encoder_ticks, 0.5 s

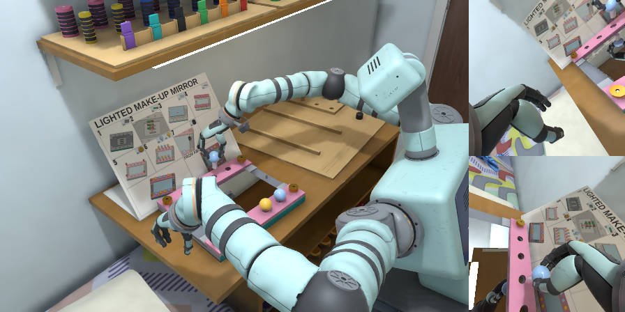R joints 119 30 -75 70 101 -75 57, 647 96 113, 0 -1 -100, 82 57 -1, 23, tips 13 21 104, 18 55 105, 3 57 105. L joints 86 129 -60 124 115 -62 48, 467 428 136, 0 -1 -100, -100 -8 1, 42, tips 12 -12 104, 18 -66 105, 3 -67 105. Torso joints 95. Base. Camera -13 803 754, 53 -64 -56, -79 -61 -5
3405,2386,1193,2846,3194,1196,2695,23,13,21,104,18,55,105,3,57,105,3022,3519,1363,3462,3358,1344,2598,42,12,-12,104,18,-66,105,3,-67,105,95,0,0,2048

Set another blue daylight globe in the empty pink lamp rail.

3384,2372,1185,2847,3158,1223,2703,8,14,34,101,17,48,103,4,52,103,3022,3519,1363,3462,3359,1344,2597,42,12,-13,105,18,-66,105,3,-67,105,95,0,0,2048
